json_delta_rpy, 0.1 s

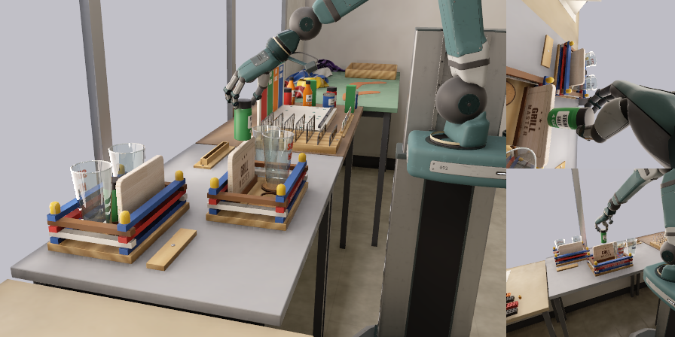R 170 -511 1075, -33 -35 -88, 71 -70 1, 34, tips 15 23 124, 24 72 125, 6 72 125. Base. Camera 1338 -153 1312, -91 -26 -32, -28 96 1

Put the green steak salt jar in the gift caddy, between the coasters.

{"arm": {"position": {"x": -4.3, "y": 21.1, "z": -4.4}, "rotation": {"roll": 0.1, "pitch": 0.4, "yaw": 0.4}, "grip": 0.20}}
